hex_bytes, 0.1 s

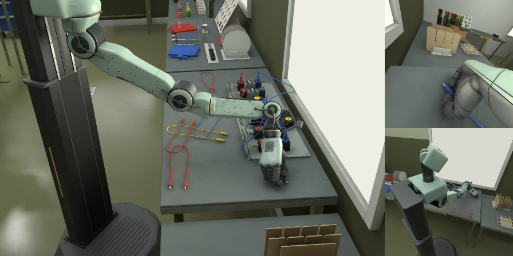R 298 909 1129, 29 95 -15, -45 0 -89, 13, tips 22 34 128, 23 79 130, 8 52 90, -13 48 80. Base. Camera 906, -2 51 86, 100 4 0

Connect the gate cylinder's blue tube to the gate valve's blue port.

8017FD805800800800E26800800800800800800800800800800800800800800800
